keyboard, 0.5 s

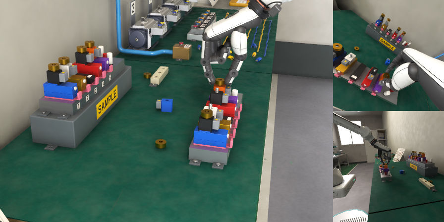R 150 398 1092, -2 100 -2, -97 -1 25, 8, tips 20 46 177, 24 86 178, 9 63 98, -14 59 88, -31 58 79. Base. Camera 517, 1 41 91, 100 -2 0

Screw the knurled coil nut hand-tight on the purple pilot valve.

> z7 thumb -9 -19 3 index 3 18 3
